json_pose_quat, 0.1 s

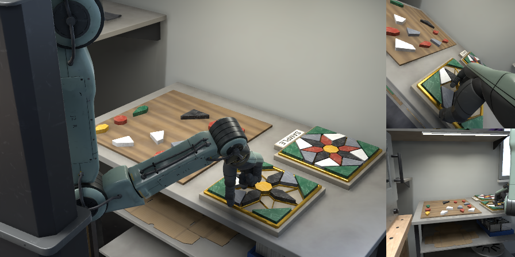R 402 -220 44, 0 0 -100, 100 0 0, 44, tips 20 13 149, 19 98 150, 8 53 89, -13 48 79. Base. Camera -633 -633 821, 78 41 -47, 47 -88 1
{"arm": {"position": [0.402, -0.220, 0.044], "rotation": [0.002, 0.709, 0.706, -0.001], "gripper": 0.044, "thumb": [0.020, 0.013, 0.149], "index": [0.019, 0.098, 0.150], "middle": [0.008, 0.053, 0.089], "ring": [-0.013, 0.048, 0.079]}, "base": [0.000, 0.000, 0.000]}

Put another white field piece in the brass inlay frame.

{"arm": {"position": [0.402, -0.219, 0.057], "gripper": 0.043, "index": [0.019, 0.099, 0.150], "middle": [0.008, 0.052, 0.089], "ring": [-0.013, 0.048, 0.080]}}
